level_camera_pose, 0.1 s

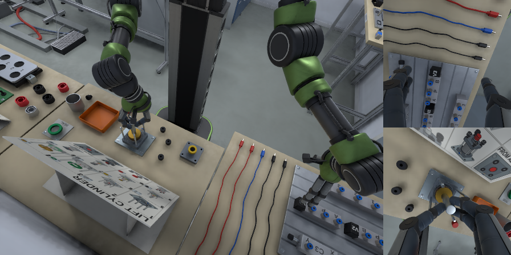R -144 610 419, -20 98 -3, -97 -20 -11, 6, tips 0 -11 144, 12 13 146, -12 12 146. L 435 586 224, 0 100 0, 36 0 93, 126, tips 0 75 145, 12 -74 147, -12 -74 147. Base. Camera 726, 9 82 56, 99 -10 0
R464652355480598497403480489006t500500500i500500500m500500500 L609647306500600500536500593126t500500500i500500500m500500500 B500500500

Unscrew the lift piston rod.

R464653356486598487428480433000t500514493i500489495m500486494
